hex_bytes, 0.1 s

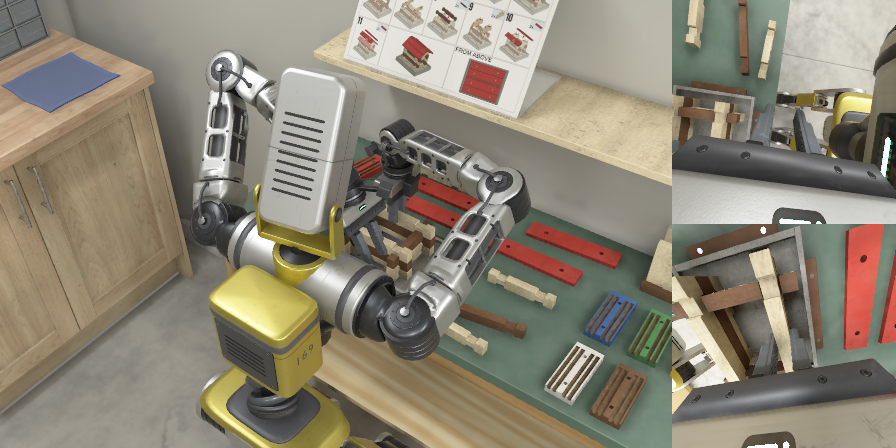R 89 1104 1271, 0 100 0, 62 0 78, 17. L 32 1019 1056, 35 88 -31, -66 0 -75, 28. Base. Camera 1198, -3 66 75, 100 4 0

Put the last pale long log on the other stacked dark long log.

800800800800800800BDC800800800800800800BDE800800800
